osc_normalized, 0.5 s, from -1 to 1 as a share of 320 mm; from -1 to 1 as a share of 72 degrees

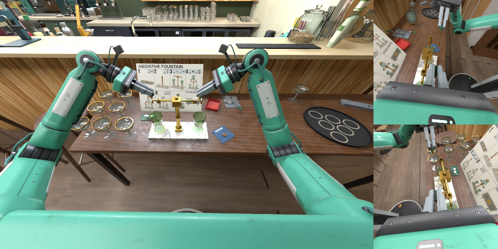R 568 -47 299, 0 81 -59, 100 0 0, 7. L 574 160 298, -1 -85 -53, -100 0 1, 7. Base. Camera 134 2 590, 67 1 -75, 1 -100 0

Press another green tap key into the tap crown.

[0.099, 0.045, -0.051, 0.000, 0.000, 0.000, 1.00, 0.080, -0.045, -0.051, 0.000, 0.000, 0.000, 1.00, 0.000, 0.000, 0.000]
